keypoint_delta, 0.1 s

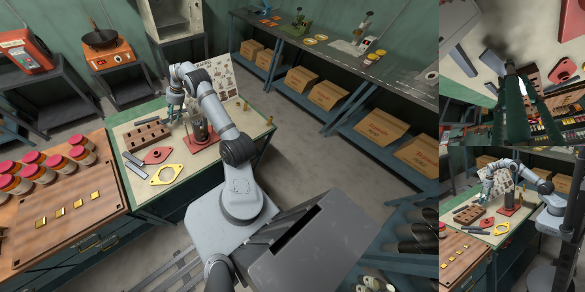R -294 674 657, -31 94 -13, 75 16 -65, 47. Base. Camera 746, 0 83 55, 100 0 0

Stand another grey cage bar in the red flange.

R503498497511503496494499510 B500500500
